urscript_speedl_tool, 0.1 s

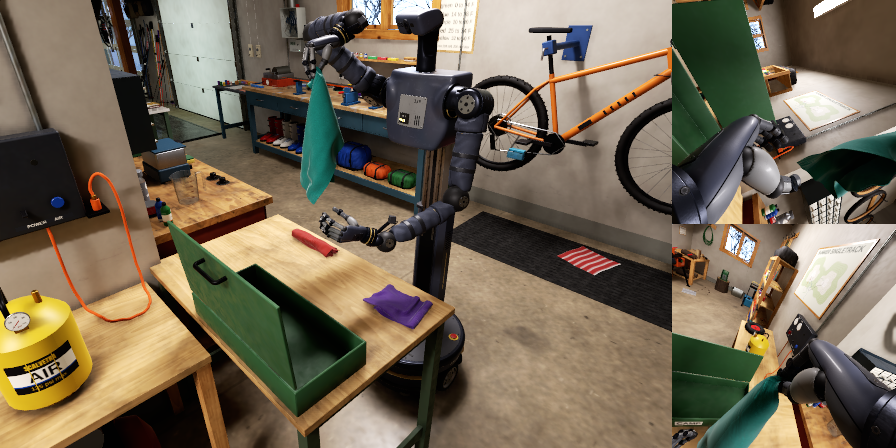R -73 169 1318, -24 93 -29, -87 -34 -35, 0, tips 14 42 124, 22 48 125, 2 48 126, -13 47 122, -27 49 110. L -33 600 1224, -72 -49 48, 53 5 85, 51, tips 15 -14 124, 21 -80 125, 4 -80 125, -12 -81 122, -27 -82 110. Base. Camera 926, -1 46 89, 100 2 0

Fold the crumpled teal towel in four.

speedl(in_tool([0.022, 0.010, -0.064, -0.02, -0.06, 0.17]), a=5) # right
rq_move(255) # right
set_thumb([0.000, 0.000, 0.000]) # right
set_index([0.000, 0.000, 0.000]) # right
set_middle([0.000, 0.000, 0.000]) # right
set_ring([0.000, 0.000, 0.000]) # right
set_little([0.000, 0.000, 0.000]) # right
speedl(in_tool([-0.002, -0.020, 0.041, 0.04, 0.41, 0.05]), a=5) # left
rq_move(121) # left
set_thumb([0.000, 0.000, 0.000]) # left
set_index([0.000, 0.000, 0.000]) # left
set_middle([0.000, 0.000, 0.000]) # left
set_ring([0.000, 0.000, 0.000]) # left
set_little([0.000, 0.000, 0.000]) # left
set_base([0.000, 0.000, 0.00])
